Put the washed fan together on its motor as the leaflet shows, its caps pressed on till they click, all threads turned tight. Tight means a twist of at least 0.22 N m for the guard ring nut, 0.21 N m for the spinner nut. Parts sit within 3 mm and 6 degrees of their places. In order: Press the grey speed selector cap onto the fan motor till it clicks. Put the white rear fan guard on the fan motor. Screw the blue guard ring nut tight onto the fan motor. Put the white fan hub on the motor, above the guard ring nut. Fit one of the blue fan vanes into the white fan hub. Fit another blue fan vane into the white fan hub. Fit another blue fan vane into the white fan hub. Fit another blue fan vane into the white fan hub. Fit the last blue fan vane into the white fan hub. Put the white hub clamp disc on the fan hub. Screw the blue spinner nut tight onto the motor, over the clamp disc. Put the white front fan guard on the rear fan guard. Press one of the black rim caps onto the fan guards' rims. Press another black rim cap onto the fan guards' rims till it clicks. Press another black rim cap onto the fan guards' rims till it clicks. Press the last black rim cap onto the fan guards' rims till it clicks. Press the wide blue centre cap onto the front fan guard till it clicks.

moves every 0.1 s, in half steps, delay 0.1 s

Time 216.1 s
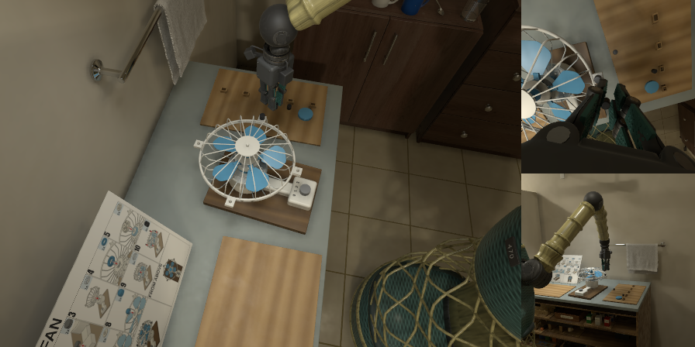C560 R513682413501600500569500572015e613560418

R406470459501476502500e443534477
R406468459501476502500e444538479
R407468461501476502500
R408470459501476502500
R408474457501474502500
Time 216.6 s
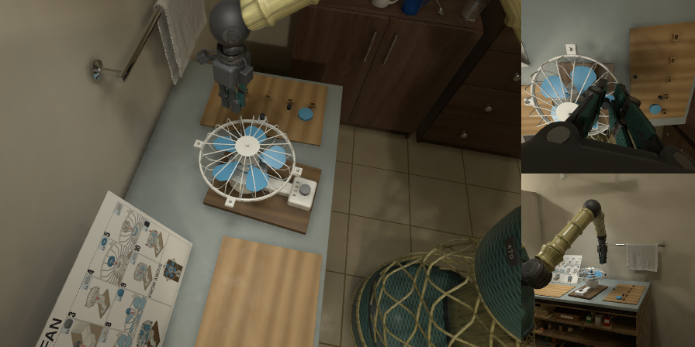C560 R488674402500600500551500586015e597570410

R406482459500474500500
R411510462500478500500
R421542467499480502500
R445566477501486502500e451566483
R471576488501492502500
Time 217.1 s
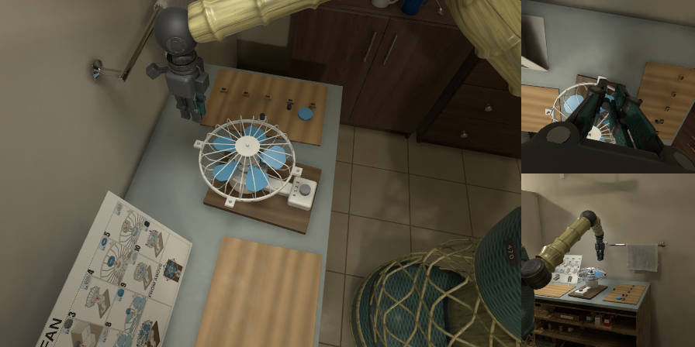C560 R464677392501600500531500595015e579588400

R491568497
R500548500
R502524501
hold
hold
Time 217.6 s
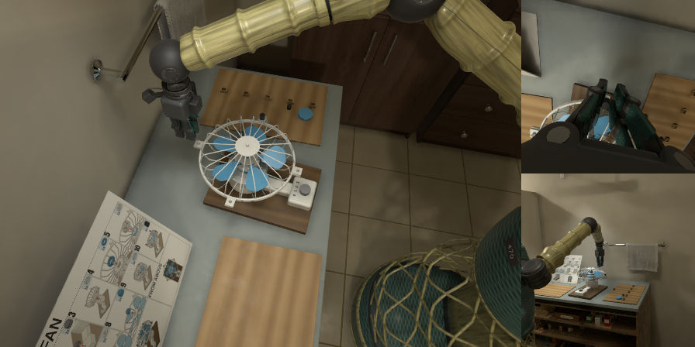C560 R462690391500600500529500596015e576593401

hold
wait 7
R503502497
R507504496
R511504495
R511504495
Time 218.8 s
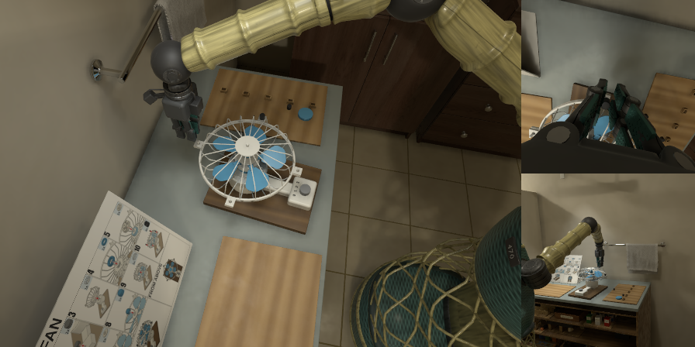C560 R463691391500600500529500596015e577592401

R507506496
R505508496
R503510497
R504510499
R504510499
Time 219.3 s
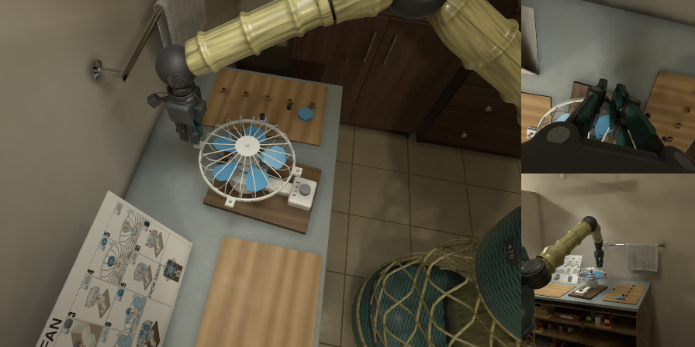C560 R465693390500600500529500596015e577592401

R502510499
R499512498
R499512498
R501512498
R501506498
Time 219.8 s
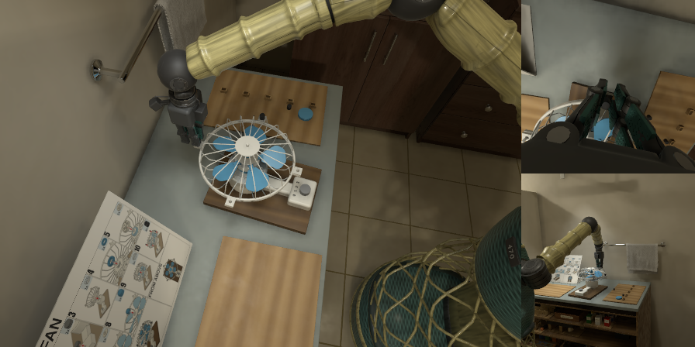C560 R465696390500600500529500596015e576593401

hold
hold
R501504498
R499508498
R499512498
R499516498
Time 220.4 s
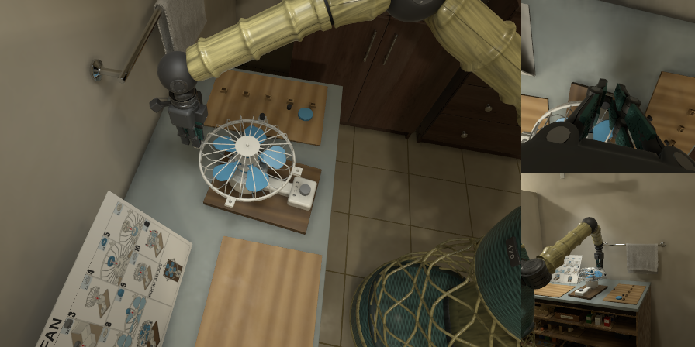C560 R465696390500600500529500596015e576593401

hold
hold
R502512499
R502508499
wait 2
R499506498
R499502498
R499500498500500500510
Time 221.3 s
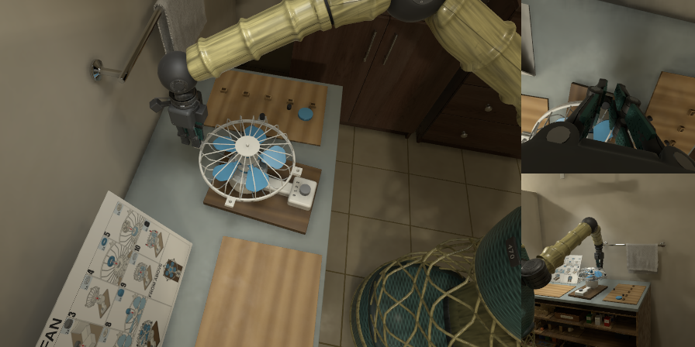C560 R465696390500600500529500596015e576593401

R499500498500500500508
hold
hold
R502494499
R502490499
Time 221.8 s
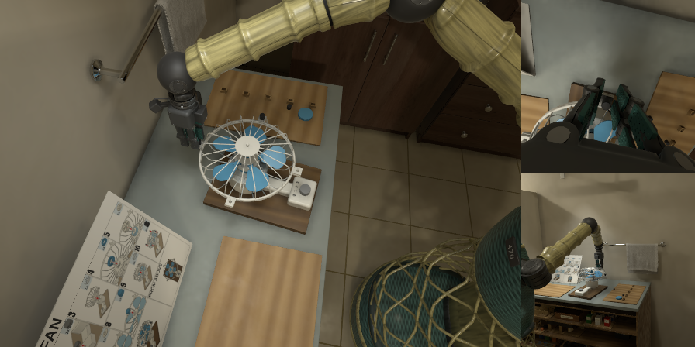C560 R465696390500600500529500596023e576593401

R500488500
R499488498
R499488498
R500490500
R502494499
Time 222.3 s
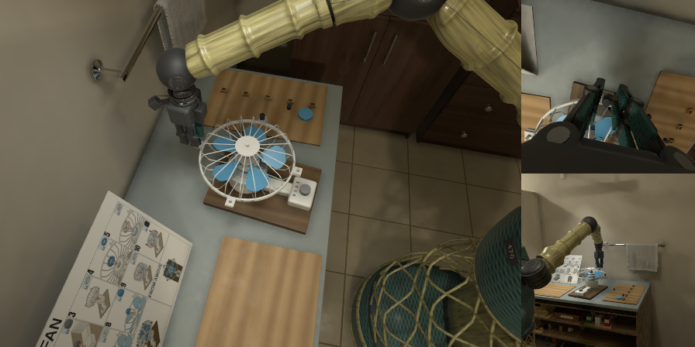C560 R465693390500600500529500596023e577591401

hold
R499500498501500502477
hold
hold
R502500499
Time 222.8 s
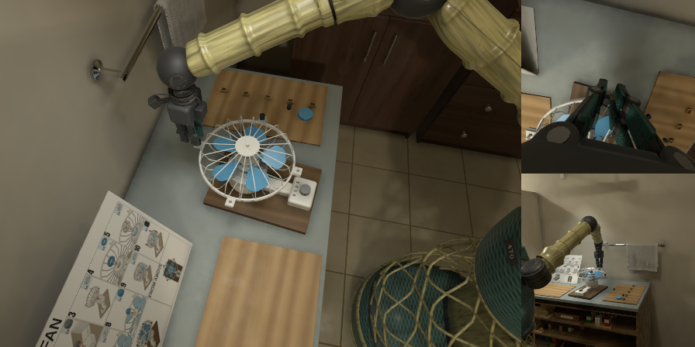C560 R465693389499600500529500596000e577591401

R502502499
R500506500
R500510500
R500512500e497510505
R502512499e496510507
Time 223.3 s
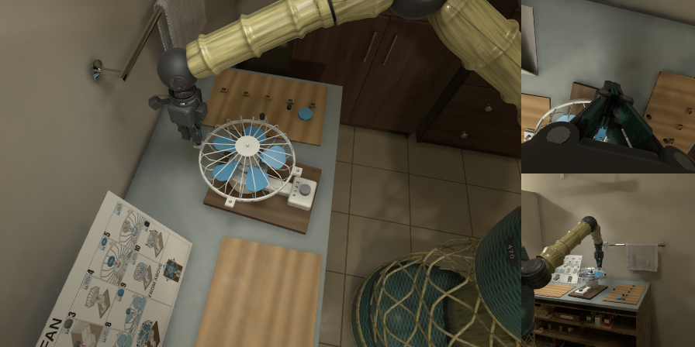C560 R465694389499600500529500596000e577592401

R502514499
R500520500
R500524500
R500528500
R500534500
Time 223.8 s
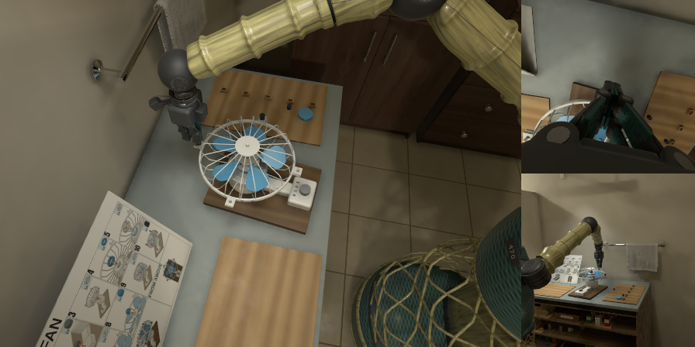C560 R465694389500600500529500596000e576593401

R500538500
R501542498
R500546500
R500550500
R498506501
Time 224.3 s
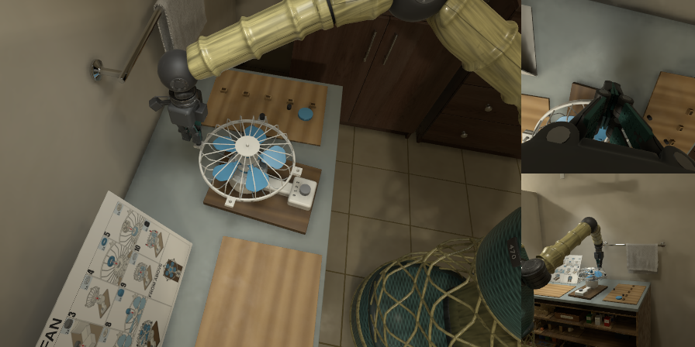C560 R465695390500600500529500596000e576593401

hold
hold
hold
hold
hold
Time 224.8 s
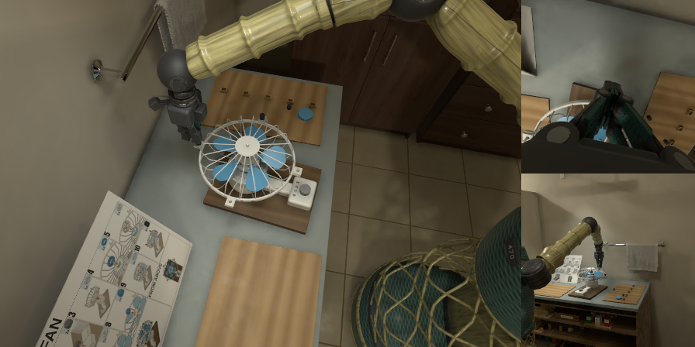C560 R465695390499600500529500596000e577592401

R503486497
R506464500500498500500
R517436514500492500500
R532428530500484500526
R551448551500472500500e551460558
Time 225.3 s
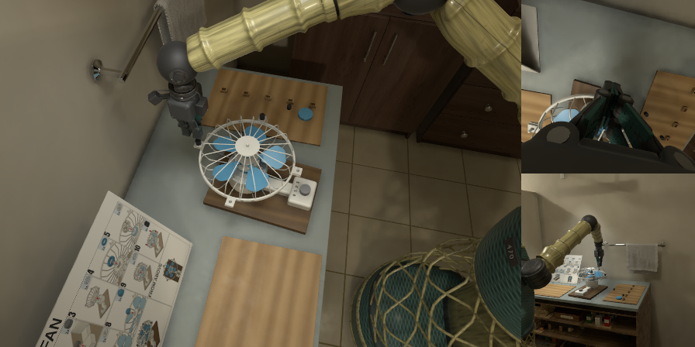C560 R467685392499600500525500597000e582585404

R567482570499462498500e559472578
R574504580499458498500e563480583
R576514579500458500500e565488583
R575522576500458500500e562498580
R572534572501460498500e556508575
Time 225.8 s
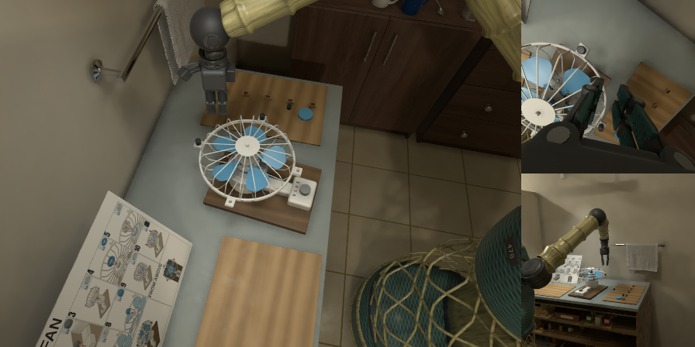C560 R486683411499600500489500599026e599580426

R564554566501464498500
R553574557500470500500
R542590542500478500500
R530598529500484500500e499542532
R515598516502490499500e485546519
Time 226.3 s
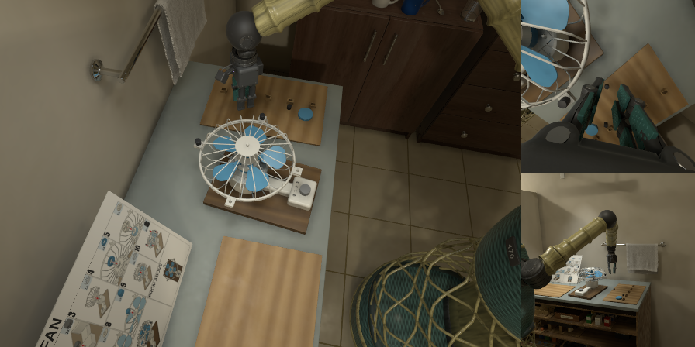C560 R501702427499600500461500592026e606588440

R506592507e478544509
R502572501e478534502
R502548499500500500500e485522500
R501522498
hold
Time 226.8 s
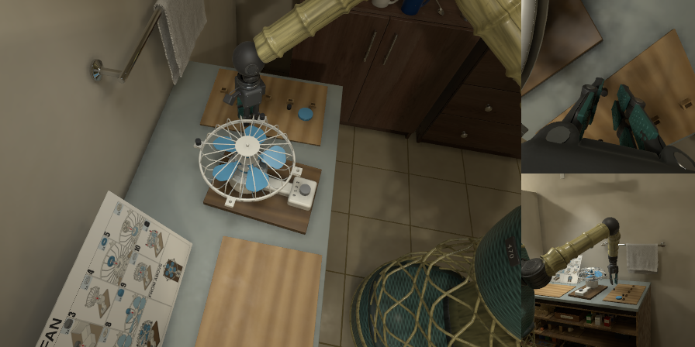C560 R502721429500600500458500591026e602596441

hold
hold
hold
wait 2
R501510498
R503522495
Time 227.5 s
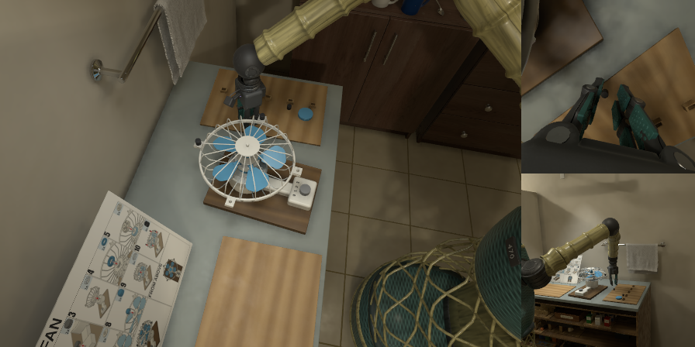C560 R502722428500600500458500591026e601596441

R503532495
R501536498
R502532499
R500522500
R500512500
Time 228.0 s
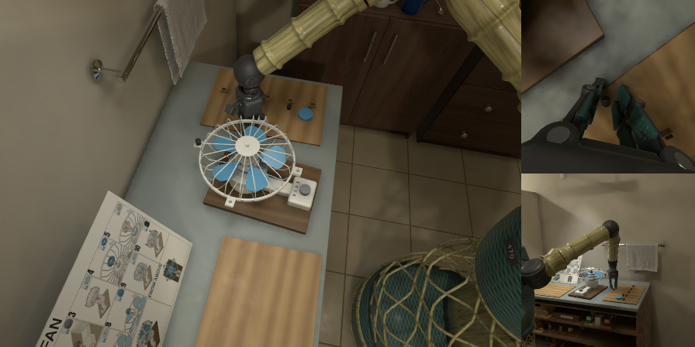C560 R503731428500600500458500591026e598600440

hold
hold
R501498498500500500474
hold
hold
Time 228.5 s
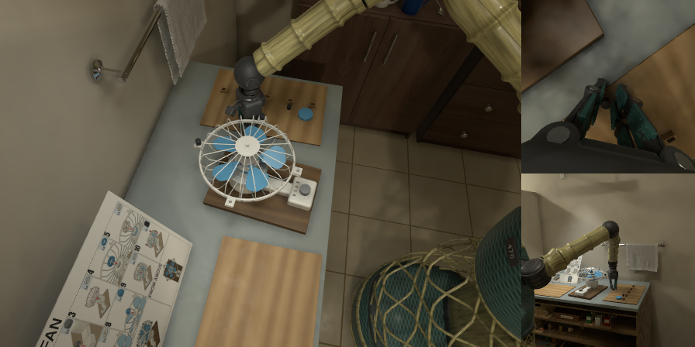C560 R503731428500600500458500591015e598600440

hold
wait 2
R500480500
R500456500
R499428498e525470507
R499410498
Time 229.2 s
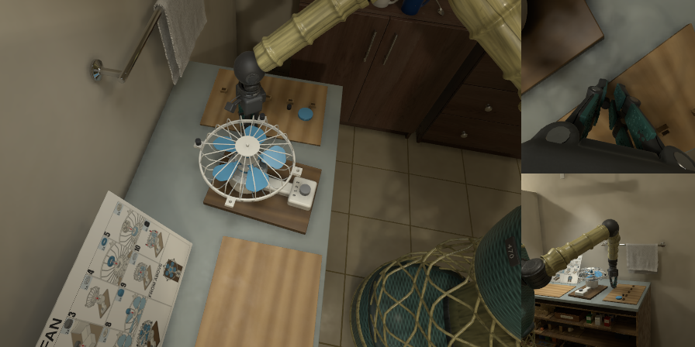C560 R503723428500600500458500591015e601596441

R501400498
R500394494499498498500
R498392486499496498500e530456495
R496396474500494500500e525460493
R495404456500488500500e516460483
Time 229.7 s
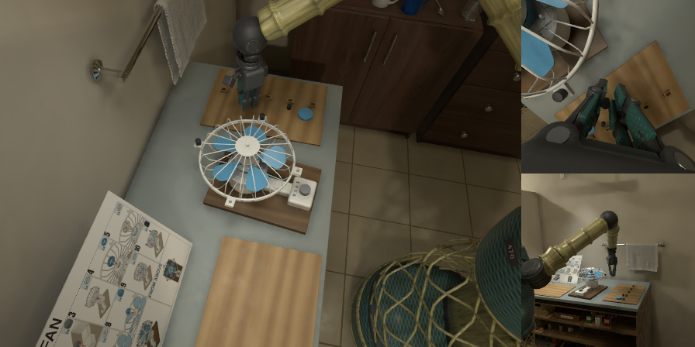C560 R502695425499600500456500590015e610583440

R492412440499484498500e507462473
R488426420499480498500e497468468
R488442410500476500500e487474464
R485460402500474500500e480480462
R486472398500472500500e474486462
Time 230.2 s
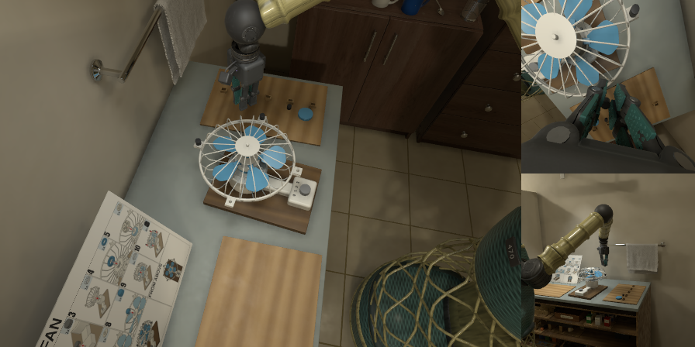C560 R499676404500600500439500579015e608575431

R485480394500472500500e471490459
R484482392500472500500e470492457
R486484391500472500500e470494455
R485484394498472501500e467496453
R485484394498472501500e467498453
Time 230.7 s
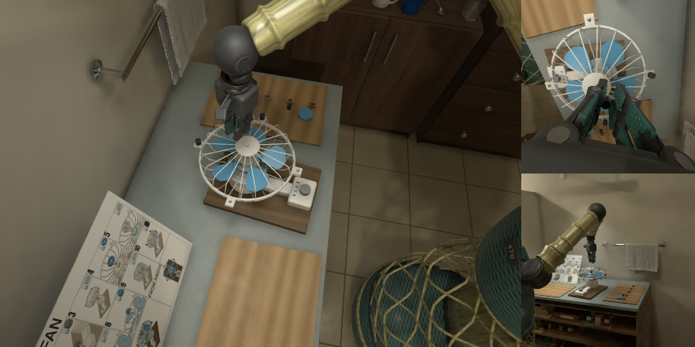C560 R495671375500600500420500560015e600572419

R485484394500470500500e467500452
R487488393500470500500e465502448
R485498396498472501500e463508446
R486524404498474501500e460518451
R487552416500478500500e458528456
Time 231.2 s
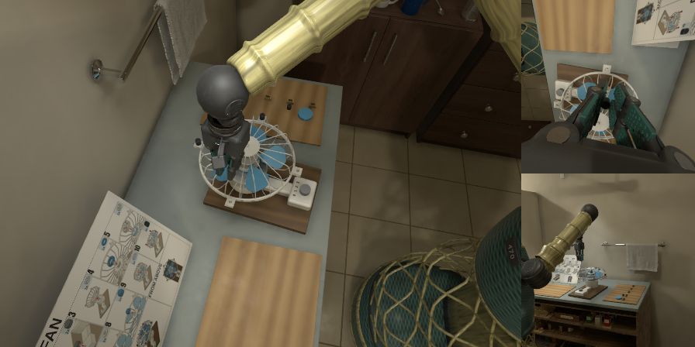C560 R491671346500600500407500536015e590574404

R492574444500486500500e460534470
R495580470499492502500e468534484
R499568490e480526496
R501548498e485520498
R502522499500500500500
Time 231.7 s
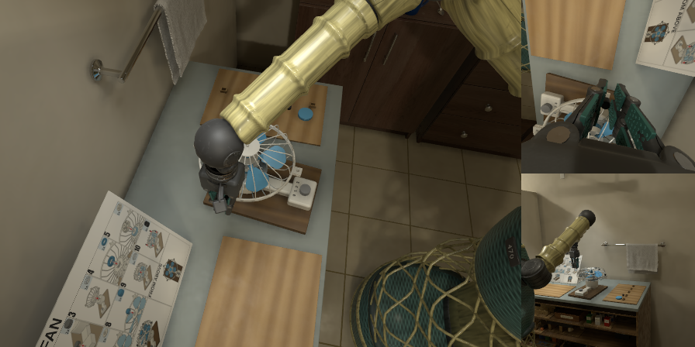C560 R490689338500600500404500529015e582582399

R502506499
R500500500
hold
hold
hold
hold
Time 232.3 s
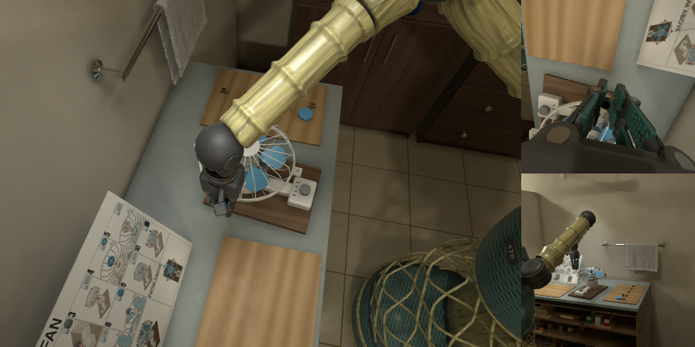C560 R490690338500600500404500529015e582582399

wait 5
R501500504
R502502508
R505504509
R505504509
R503504510
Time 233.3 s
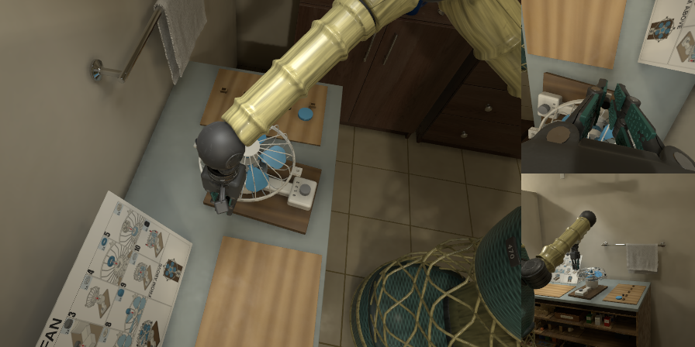C560 R491691340500600500404500529015e582582401

R502506508
R502510506
R501510504
R501510502
R500510500
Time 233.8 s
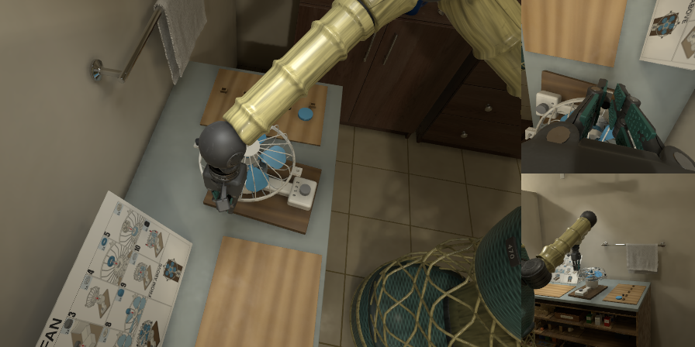C560 R491693341500600500404500529015e582583401

R500512500
R500512500
R502510499
hold
hold
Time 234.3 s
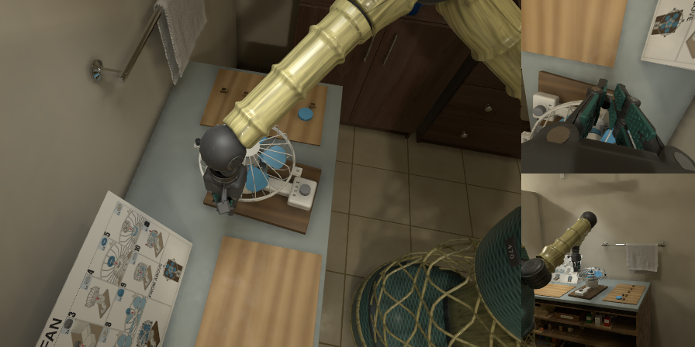C560 R491696341500600500404500529015e581584401

R500500500
R500504500
R500510500
R500512500
R500514500
R500516500
hold
R500512500
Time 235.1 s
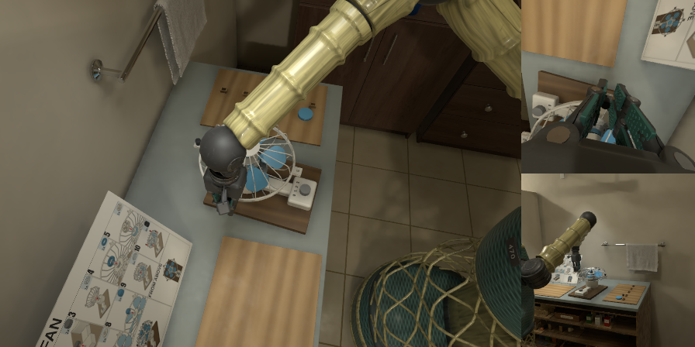C560 R491696341500600501404500529015e581584401

R500508500
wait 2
R500506500
R502502499
R501500498500500500510
R499500498500500500508
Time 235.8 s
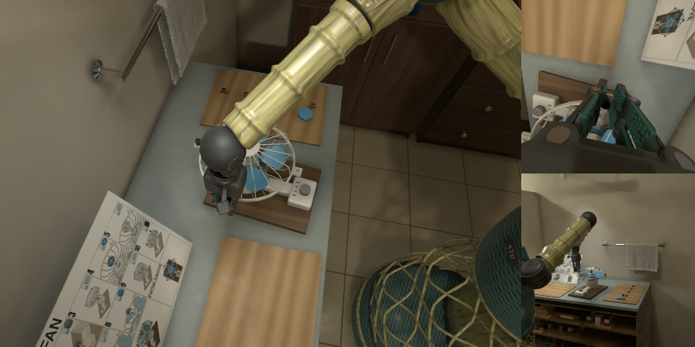C560 R491696341500600500404500529016e581584401

hold
hold
R502496499
R502492499
R500488500
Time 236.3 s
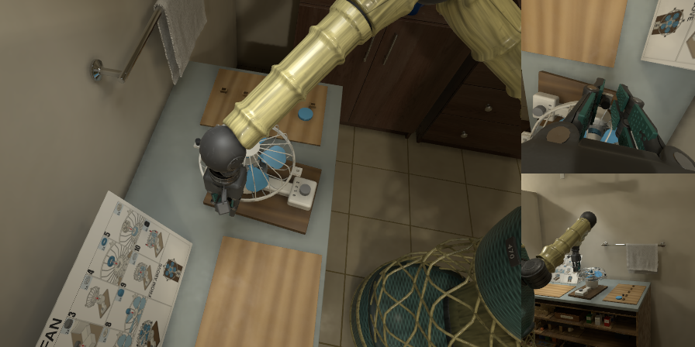C560 R491695341500600500404500529023e582584401

R500488500
R500488500
R502490499e502502506
R501494498
R500498500
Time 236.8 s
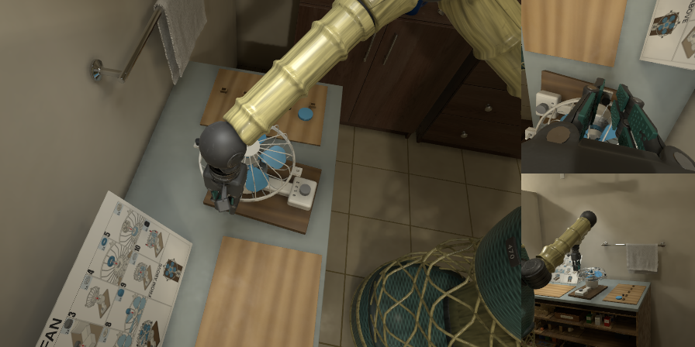C560 R491693341500600500404500529023e582583402

R500500500500500500477
R500500500
hold
hold
hold
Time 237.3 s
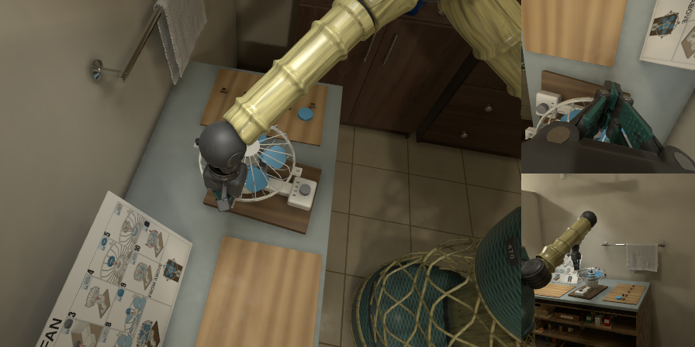C560 R491693341500600500404500529000e582583402

R500502500
R500508500
R500510500
R499512498
R501510498
R501514498
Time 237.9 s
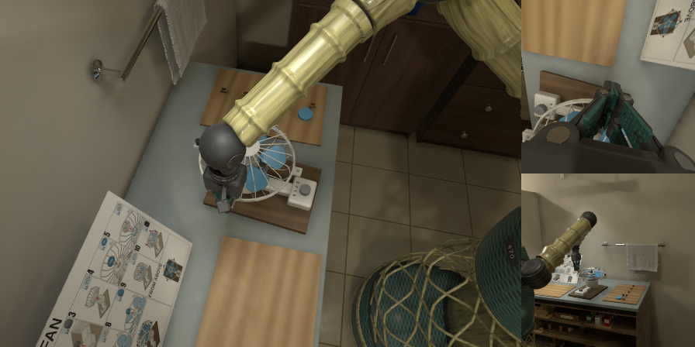C560 R491694341500600500404500529000e582584401

R500520500
R500524500
R502528499
R502532499
R502536499
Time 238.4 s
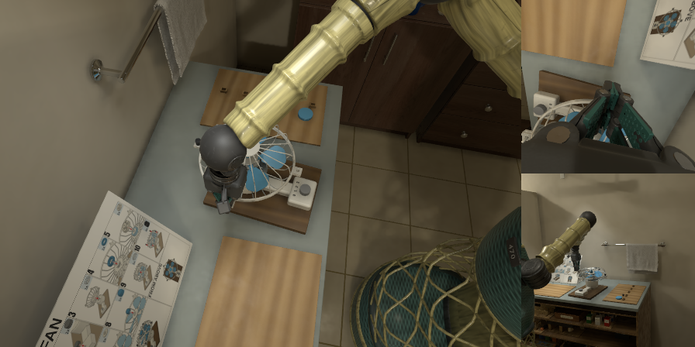C560 R491695341499600501404499529000e581584400

R502542499
R502546499
R496504501499500498500
R498504501498500499500
hold
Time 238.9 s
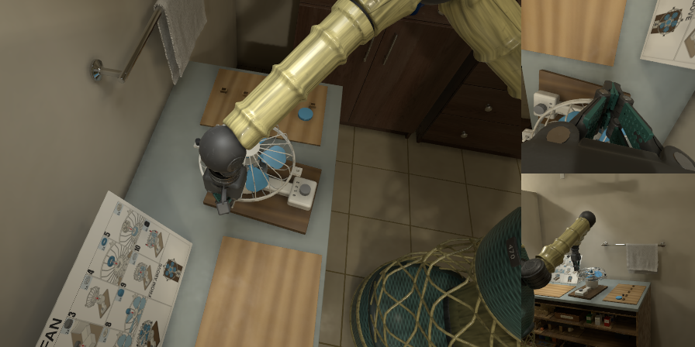C560 R490695341500600501404499530000e582583400

hold
hold
hold
R506486498499500498500
R506464500
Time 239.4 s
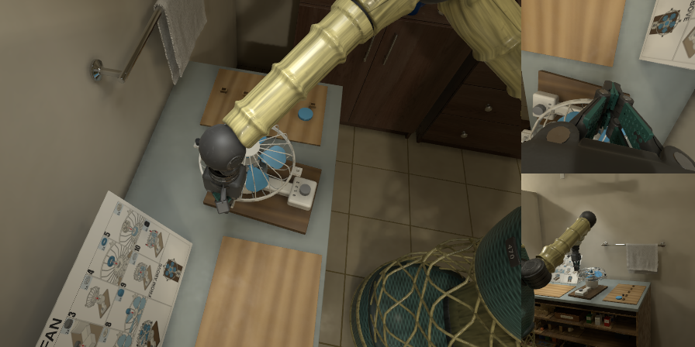C560 R491694341500600501404500529000e582583400

R506434507
R510416520500498500526e533468526
R520420544
R530440570500496500500
R539468587499494498500
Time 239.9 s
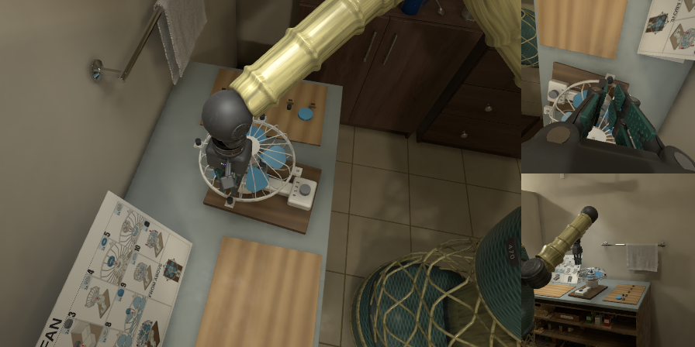C560 R495675351499600500404499528026e592574409

R541490594499494498500e552496576
R542506598500496500500e553504578
R543512600500496500500e552506574
R544512597499494498500e552508570
R541512596501494498500e554512567
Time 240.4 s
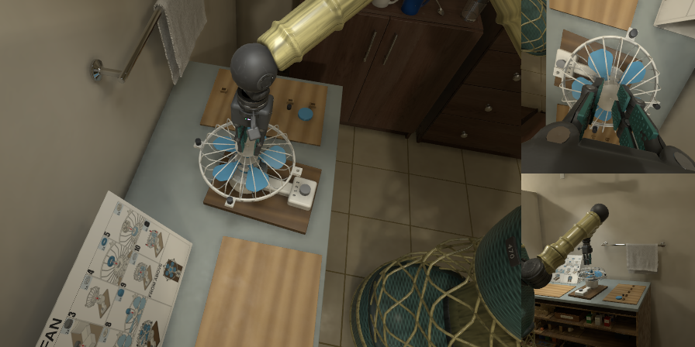C560 R507676377500600499403500522026e607574430

R541516596502494499500e555514565
R541514596e557514564
R544512597500496500500e558518562
R544512597500494500500e560520559
R542512598501494498500e559522557
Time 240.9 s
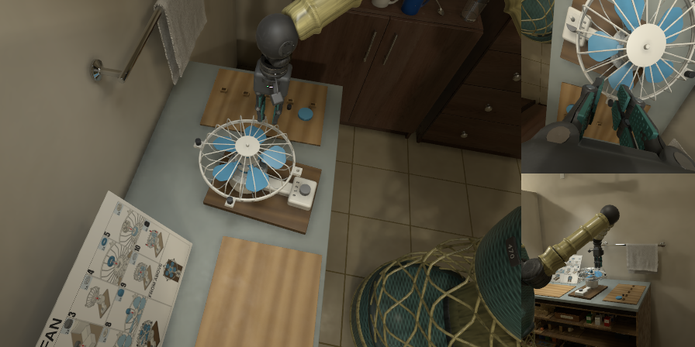C560 R518679404499600499402499518026e623579448

R541514596501494498500e558524554
R541516596502494499500e559528551
R541516596502494499500e559530549
R540526592500496500500e554534547
R539538588500496500500e551536543
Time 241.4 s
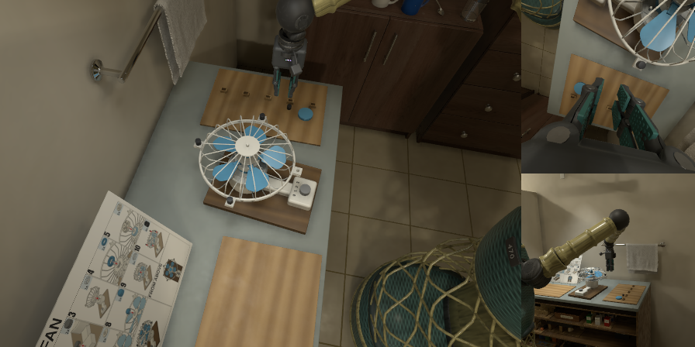C560 R530684431500600499401500513026e640588462

R534558579502496499500e538540537
R531572568502496499500e524542530
R521586550e509542524
R515594535502498499500e495542518
R508596520
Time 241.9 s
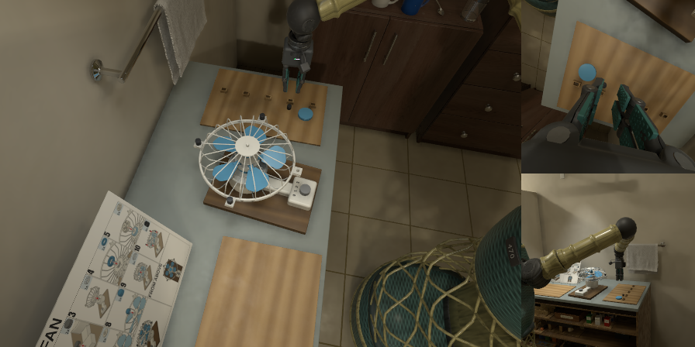C560 R537705448500600500400500509026e645599470

R505588509
R502566501
R499544498
R499522498
hold
